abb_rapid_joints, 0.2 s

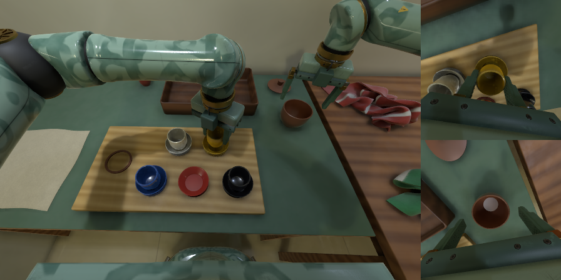R joints 111 48 -98 91 -118 106 -151, 565 -281 102, -1 0 -100, -34 -94 0, 110. L joints 105 11 -93 100 123 -105 92, 452 -16 75, 1 -1 -100, -51 -86 0, 51. Torso joints 216. Base. Head 0 56. Camera 192 0 437, 56 0 -83, 0 -100 0
T_ROB_R: MoveAbsJ [111.3,48.1,-97.9,91.0,-118.4,106.3,-151.4], vmax, fine, tool0;
T_ROB_R: g_MoveTo 110.0;
T_ROB_L: MoveAbsJ [104.6,11.0,-92.8,100.1,123.2,-105.3,91.7], vmax, fine, tool0;
T_ROB_L: g_MoveTo 50.8;
Set_torso [216.4];
Set_base [0.0,0.0,0.0];
Set_head [0.0,56.1];

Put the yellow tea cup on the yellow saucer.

T_ROB_L: MoveAbsJ [104.0,11.0,-93.0,100.2,122.3,-104.9,91.7], vmax, fine, tool0;
T_ROB_L: g_MoveTo 47.1;
Set_base [0.2,0.0,0.0];
